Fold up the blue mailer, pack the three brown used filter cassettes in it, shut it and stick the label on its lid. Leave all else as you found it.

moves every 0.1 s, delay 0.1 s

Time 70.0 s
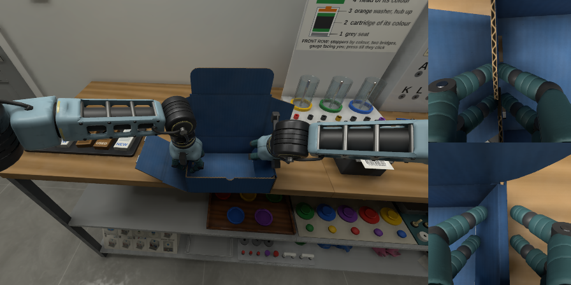C544 R541612355500580560600500499021t518481631i519518631m481519631r481470631e602540285 L484617347501598521600500494000t519503630i519491630m481495628r481507630e418545298

R501503502t500499500i500494500m500495500
R501503502i500494500m500495500
Ri500499500m500495500
Rm500495500
Rm500495500
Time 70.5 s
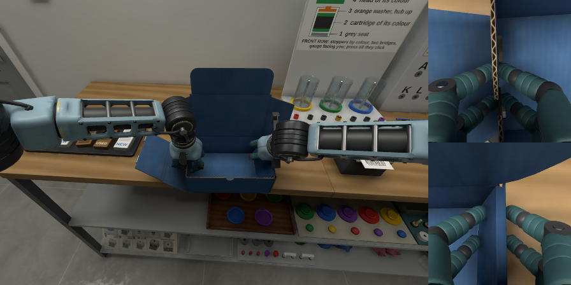C544 R541613356500580560600500500017t518480631i519513632m481512631r481471631e601541285 L484617347501598521600500494000t519503630i519491630m481495628r481507630e418545298

Rt500510496i500484493m500487494r500515496
Rt500519492i500472485m500475485r500529490
Rt500525488i500464476m500466476r500537483
Ri500472481m500473481r500526487
Rr500523489
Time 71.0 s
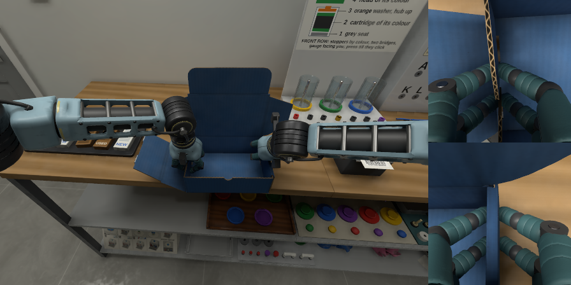C544 R542613356500580560600500500003t518485629i519504628m481505628r481485628e601541285 L484617347501598521600500494000t519503630i519491630m481494628r481507630e418545298

L499503499
Rr500522488
hold
Rt500518492i500476485m500477485r500520490
R498501499t500514494i500481489m500481489r500515493
R498503499t500512495i500484491m500485491r500511495
R498505499t500510497i500486493m500487493r500508497
R498505499t500508497i500488494m500489494r500507497
R498507499t500508498i500490495m500490495r500505498
